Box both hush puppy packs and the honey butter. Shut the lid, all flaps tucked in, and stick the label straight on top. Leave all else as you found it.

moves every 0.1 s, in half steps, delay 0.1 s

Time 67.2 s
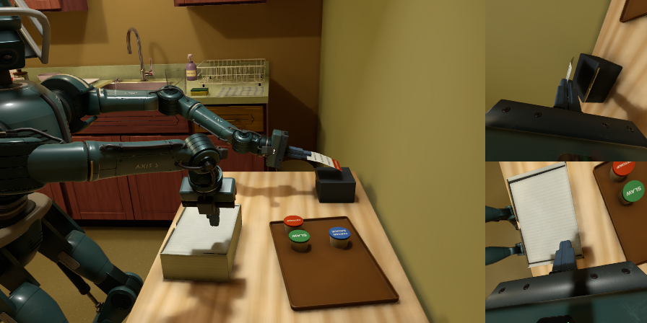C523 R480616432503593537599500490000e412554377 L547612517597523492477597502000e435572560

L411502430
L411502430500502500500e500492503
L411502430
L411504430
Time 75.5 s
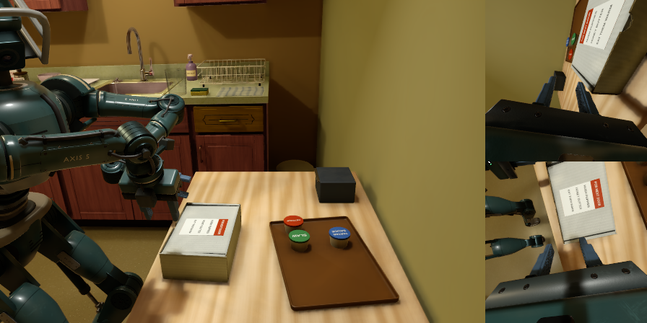C523 R452607425503593537599501488050e391547359 L458617480597523488477597503040e437579549

hold
hold
hold
hold
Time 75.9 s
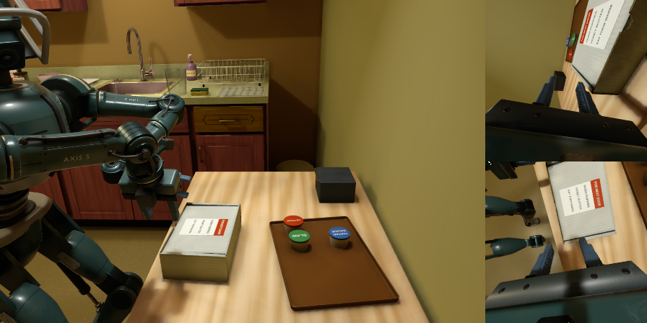C523 R452607425503593537599501488050e392547359 L458617480597523488477597503040e437579549

done
